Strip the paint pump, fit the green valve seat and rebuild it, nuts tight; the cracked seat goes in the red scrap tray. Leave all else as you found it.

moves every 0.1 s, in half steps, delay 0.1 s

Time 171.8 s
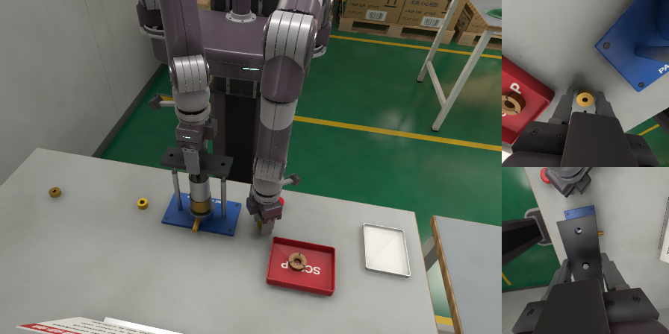C545 R478640394500600500481500402056e467524431 L521690385500600500463500593042e523564399

R499512504
R499504504
hold
hold
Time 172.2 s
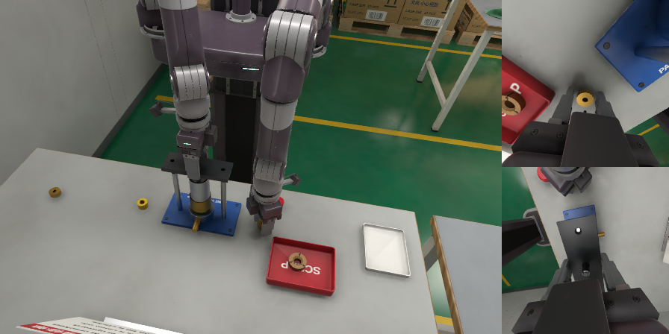C545 R478644394500600500481500402056e467527429 L521690385500600500463500593042e523564399

hold
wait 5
R500506502
R500514502
R500520502
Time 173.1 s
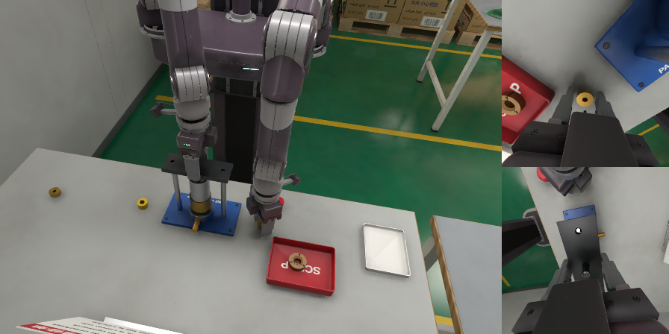C545 R478645394500600500481500402056e467527429 L521690385500600500463500593042e523564399

R500522502
R500520502
R499512504
R499504504
